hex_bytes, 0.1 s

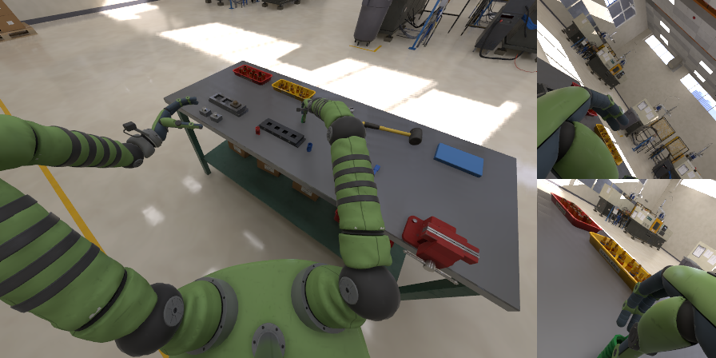R 217 655 949, -1 94 33, -1 -33 94, 44, tips 15 12 146, 23 71 144, 6 70 143. L -252 371 555, 94 -2 33, 33 10 -94, 118, tips 15 27 141, 23 -110 144, 6 -110 144. Camera 702, 0 81 59, 100 0 0

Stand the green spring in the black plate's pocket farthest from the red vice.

800800800800800800B017FF8548027FE7BB7FD8007BE7FF800800800800800800000800800800800800800800800800
